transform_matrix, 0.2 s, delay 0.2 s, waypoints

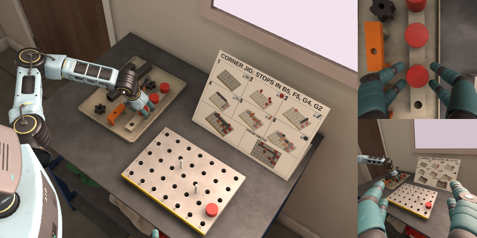R 439 -128 321, 31 94 -15, 95 -32 -2, 112, tips 19 -66 131, 19 66 131, -19 66 131, -19 -66 131. L 390 490 44, 20 19 -96, 70 -72 0, 43, tips 18 30 131, 19 -30 131, -19 -30 131, -19 30 131. Base. Camera 382 -401 1192, 10 58 -81, 99 -16 0
right matrix: 0.066 0.948 0.312 0.439 0.133 -0.319 0.939 -0.128 0.989 -0.021 -0.147 0.321; gripper: 0.112; thumb: 0.019 -0.066 0.131; index: 0.019 0.066 0.131; middle: -0.019 0.066 0.131; ring: -0.019 -0.066 0.131
left matrix: 0.691 0.695 0.197 0.390 0.669 -0.719 0.189 0.490 0.273 0.001 -0.962 0.044; gripper: 0.043; thumb: 0.018 0.030 0.131; index: 0.019 -0.030 0.131; middle: -0.019 -0.030 0.131; ring: -0.019 0.030 0.131
base: 0.000 0.000 0.000

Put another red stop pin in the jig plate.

right matrix: 0.065 0.948 0.312 0.439 0.132 -0.318 0.939 -0.129 0.989 -0.020 -0.146 0.321
left matrix: 0.692 0.695 0.197 0.390 0.668 -0.719 0.192 0.490 0.275 -0.001 -0.961 0.044; gripper: 0.035; thumb: 0.018 0.025 0.131; index: 0.019 -0.026 0.131; middle: -0.019 -0.026 0.131; ring: -0.019 0.026 0.131
